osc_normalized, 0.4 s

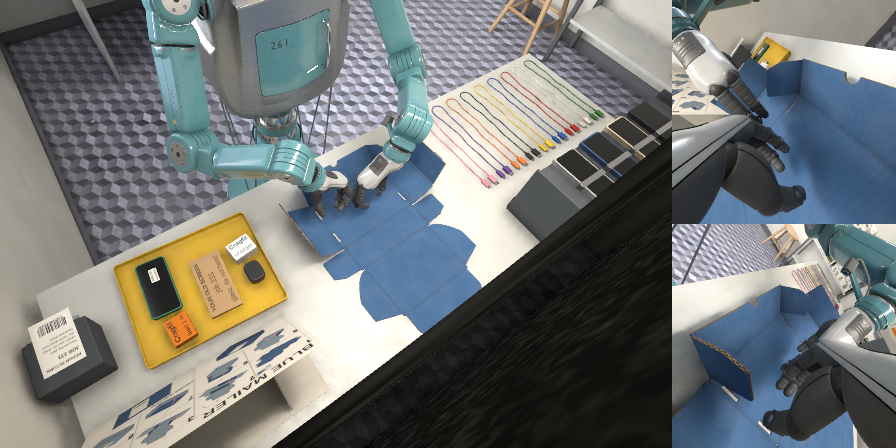R 487 -112 69, 22 -9 -97, -1 100 -10, 30, tips 14 24 124, 19 68 125, 4 69 125. L 500 8 40, 12 8 -99, -4 100 8, 40, tips 15 -25 124, 23 -90 127, 4 -70 126. Base. Camera 892 -429 890, -38 32 -87, 56 83 6

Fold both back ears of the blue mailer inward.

[0.494, -0.001, 0.009, 0.104, 0.078, -0.028, 0.37, 0.000, 0.000, 0.000, 0.007, 0.000, 0.000, 0.000, 0.000, 0.000, 0.356, 0.428, 0.132, -0.058, -0.031, 0.045, 0.38, 0.000, 0.000, 0.000, -0.006, 0.080, -0.006, 0.000, 0.000, 0.000, 0.000, 0.000, 0.000]
